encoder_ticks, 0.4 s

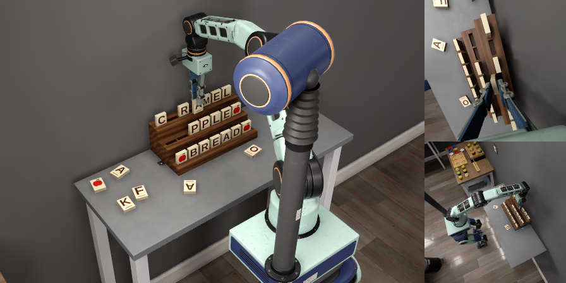R joints 25 48 28 63 -21 74 -90, 642 -116 179, 0 0 -100, 100 1 0, 18. Torso joints 383. Base. Camera -667 789 1245, 63 -47 -62, -59 -80 0
2334,2592,2365,2767,1806,2886,1025,18,383,0,0,2048

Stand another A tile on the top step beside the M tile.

2334,2592,2365,2766,1806,2886,1024,0,383,0,0,2048
